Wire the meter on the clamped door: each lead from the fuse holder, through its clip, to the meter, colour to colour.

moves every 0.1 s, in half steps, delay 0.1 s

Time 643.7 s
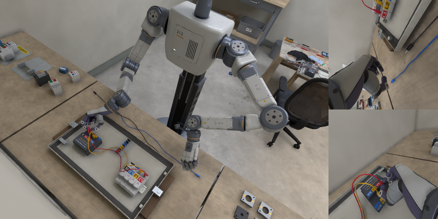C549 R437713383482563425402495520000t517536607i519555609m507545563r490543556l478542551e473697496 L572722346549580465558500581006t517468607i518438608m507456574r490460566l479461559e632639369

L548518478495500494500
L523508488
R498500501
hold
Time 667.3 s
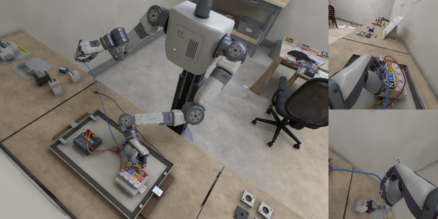C549 R420655442439579499435450443000t518536606i519556608m507545562r490543556l478542551e452685514 L497714339482562423404504526000t520460603i520447605m506455563r490458557l478459551e560681400

Lr500499499
hold
L503520500
L502506499
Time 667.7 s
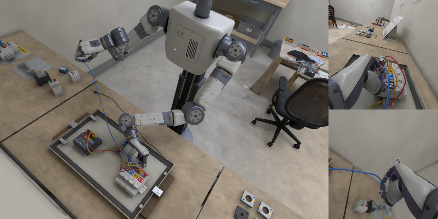C549 R420655442439579499435450443000t518536606i519556608m507545562r490543556l478542551e452685514 L497714339482562424404504526000t520460603i520447605m506455563r490457556l478459551e560681400

L500500500t499495499i501505499m500500501r500500501
L500500500t499500501i500499501m500502503r500502503l501501503
Lt499505502i499493502m500500507r500501505l501502507
Lt498507502i498492502m500501510r500501505
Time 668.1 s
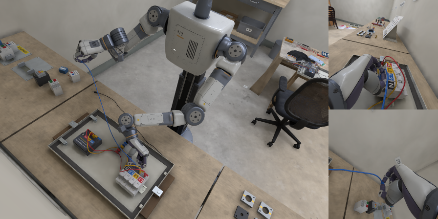C549 R420655441439579500435450442000t518536606i519556608m507545562r490543556l478542551e452685514 L497714339482563424404505526000t519461605i520446606m506456565r490458558l479460553e560681399

Lt498508502i498492501
Li499497500r500500502l500500502
Lt500502500r500500502l500500502
Lt500499499r500500502
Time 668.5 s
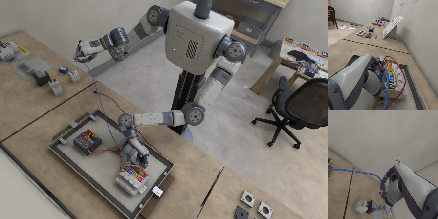C549 R420655441439579500435450442000t518536606i519556608m507545562r490543556l478542551e452685514 L497714339482563424404505526006t517469607i518438608m506457574r490459563l479461559e560681400

R498498501 L501500504r500500502
R498494501 L503498515t500499500
R495488504 L508494531502504499500r500501501e518520512
R492482506 L512486548503512498500r500501501e534536523
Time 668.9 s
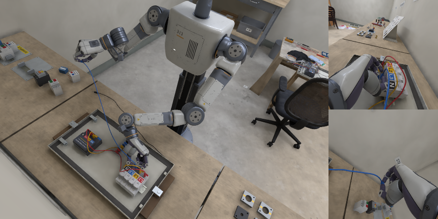C549 R420654442439579500435450442000t518536606i519556608m507545562r490543556l478542551e452685514 L498713342482563425404505527005t517468606i518438608m506457574r490459565l479461560e561682400

R490476507 L516472560508528494500e557544518
R490474507 L517456564512548489500
R490474507 L518442563516566484500
R489472505 L517436562517576483500
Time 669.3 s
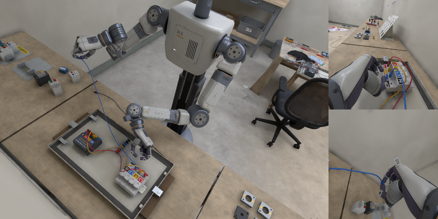C549 R417649443439579500435450442000t518536606i519556608m507545562r490543556l478542551e449682512 L500706354466570437416508554005t517468607i518438608m506457574r490460566l479461560e576690401

R489472505 L514432561520582483500e591488449
R487474507 L510434562522582482500e577476447
R486474508 L493438555522582482500e554468449
R487476507 L465450547522582482500e524466455
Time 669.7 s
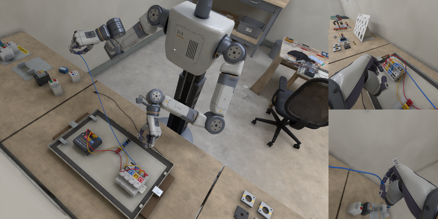C549 R415644444439579500435450442000t518536606i519556608m507545562r490543556l478542551e446679510 L502695366451581468452506588005t517468607i518438608m506457574r490460566l479461560e591686391

R489480505 L431466535522582482500e490462458
R491486501 L400478525522582482500e459456463
R493492500 L381484519522582482500e435450468
L375488518520578483500e420446474
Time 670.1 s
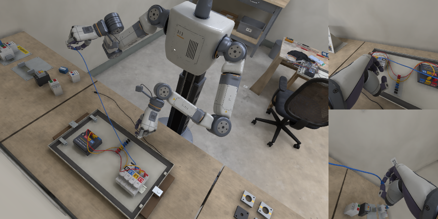C549 R414640445439579500435450442000t518536606i519556608m507545562r490543556l478542551e445677509 L485689375457589512513493599005t517468607i518438608m506457574r490460566l479461560e585678384

R498500501 L391490517518568487500
L419492511513550491500
L453494507508530494500
L480498502
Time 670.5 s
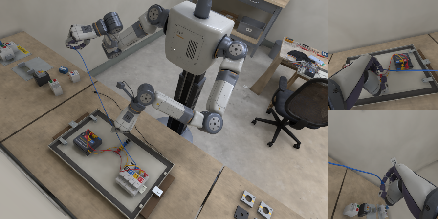C549 R413640445439579500435450442000t518536606i519556608m507545562r490543556l478542551e444677509 L469687379472590533545483587005t517468607i518438608m506457574r490460566l479461560e572670381

hold
hold
hold
hold
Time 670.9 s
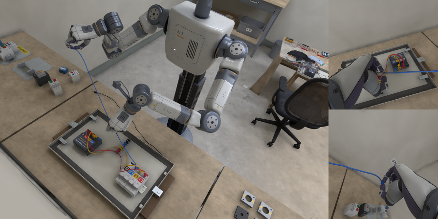C549 R413640445439579500435450442000t518536606i519556608m507545562r490543556l478542551e445677509 L468687379473590534548482586005t517468607i518438608m506457574r490460566l479461560e571669381

hold
L495496504497510502500
L490492507494522505500
L487488509490528507500
L487488509489528505500
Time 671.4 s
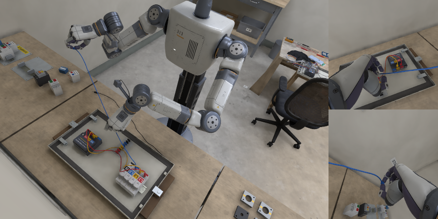C549 R413640445439579500435450442000t518536606i519556608m507545562r490543556l478542551e445677509 L467686380475591534558486580005t517468607i518438608m506457574r490460566l479461560e572669381

L485488511489528505500
L485490511492528506500
L488506511495518504500
L493522510t500495500i500505500
